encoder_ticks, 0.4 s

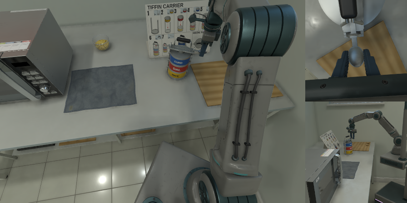R joints -29 36 -14 74 9 71 97, 617 206 188, 0 0 -100, 99 13 0, 27. Torso joints 412. Base. Camera -14 180 649, 48 23 -85, 43 -90 0
1720,2455,1888,2891,2147,2856,3150,27,412,0,0,2048

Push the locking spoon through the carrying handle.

1713,2459,1889,2884,2147,2858,3159,0,412,0,0,2048
